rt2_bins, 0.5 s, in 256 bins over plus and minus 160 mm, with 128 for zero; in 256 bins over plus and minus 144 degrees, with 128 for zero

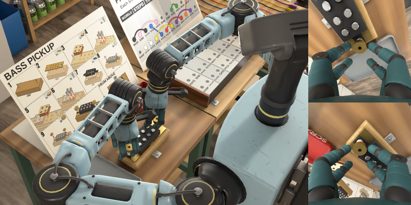R 407 -66 75, 9 8 -99, -68 74 0, 30, tips 19 -23 131, 19 23 131, -19 23 131, -19 -23 131. L 402 74 74, 3 5 -100, -86 51 0, 31, tips 18 23 131, 19 -23 131, -19 -23 131, -19 23 131. Base. Camera -73 584 1016, 40 -55 -73, -80 -60 1

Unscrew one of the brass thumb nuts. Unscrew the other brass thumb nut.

0 130 121 128 128 129 104 187 128 128 128 128 128 128 128 128 128 128 128 128 131 123 128 129 128 105 184 128 128 128 128 128 128 128 128 128 128 128 128 128 128 128
